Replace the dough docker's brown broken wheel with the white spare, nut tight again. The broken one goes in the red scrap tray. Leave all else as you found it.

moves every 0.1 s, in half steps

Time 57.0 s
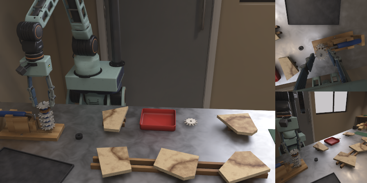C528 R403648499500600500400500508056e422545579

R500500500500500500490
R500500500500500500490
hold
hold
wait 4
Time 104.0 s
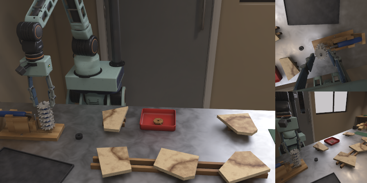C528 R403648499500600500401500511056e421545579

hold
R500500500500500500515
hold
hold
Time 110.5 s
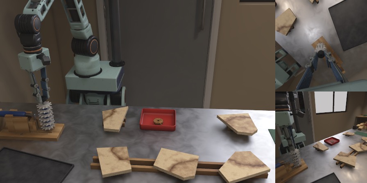C528 R403642499500600500452500412027e419544582

R502514499
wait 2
R500500500
hold
R500502500
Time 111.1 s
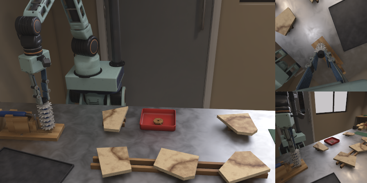C528 R403643499500600500452500412027e419544581

R500506500500506500500
R500506500500544500500
R500506500500584500500
R500506500500604500500
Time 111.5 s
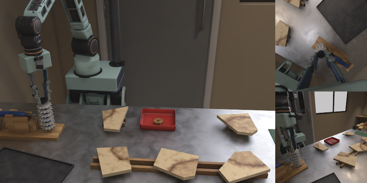C528 R403643499500600500421500438027e419544581

R500506500500608500500
R502506499499610498500
R502506499499610498500
R502506499499608498500
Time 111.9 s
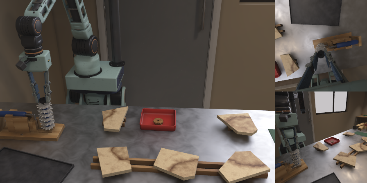C528 R403643499500600500401500514027e421544580

R502506499499608498500
R502506499499608498500
R501506497499606498500
R501506497497608499500
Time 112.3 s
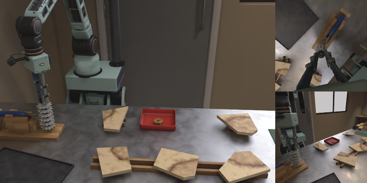C528 R403643499500600501433499574027e423544580

R501506497497608499500
R499506498497610499500
R501506497497608499500
R499506498497608499500
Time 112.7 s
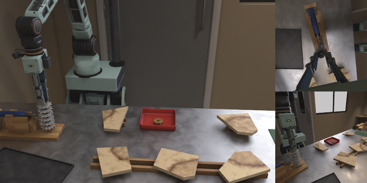C528 R404643499500600501516499599027e424544579

R499506498497608499500
R499506498497608499500
R499506498497608499500
R499506498498608501500
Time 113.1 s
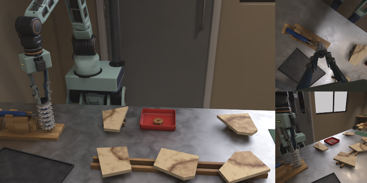C528 R403643499500600500582500557027e426544579

R499506498500600500500
R499506498498574501500
R499506498498542501511
R499506498498518501500
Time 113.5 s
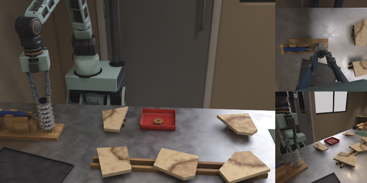C528 R403644499500600500599500515033e427544578

hold
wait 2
R500500500
hold
hold
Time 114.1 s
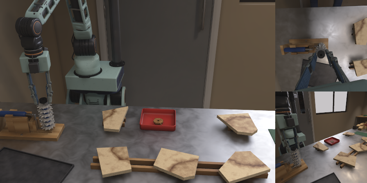C528 R403644499500600500599500514038e427544579

R500500500500456500500
R500498500500414500500
R500498500501396502500
R500498500501396502500
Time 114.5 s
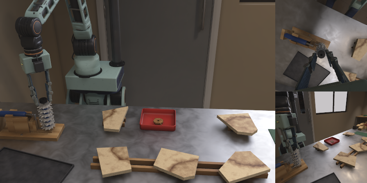C528 R403644499500600500579500561038e426544579

R500498500500396500500
R499498503500394500500
R499498503501396502500
R500500500501394502500
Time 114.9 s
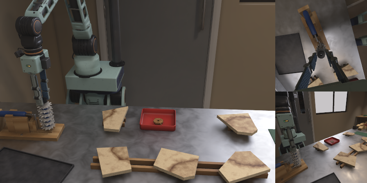C528 R403643499500600500513500599038e425544580

R501500497500394500500
R500500500500394500500
R500500500501394502500
R500500500501396502500
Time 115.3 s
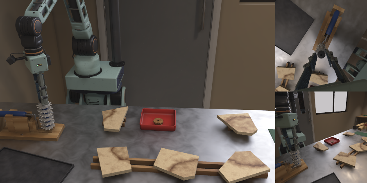C528 R403643499500600500439500579038e423544580

R500500500500394500500
R500500500500396500500
R500500500501394502500
R500500500501394502500
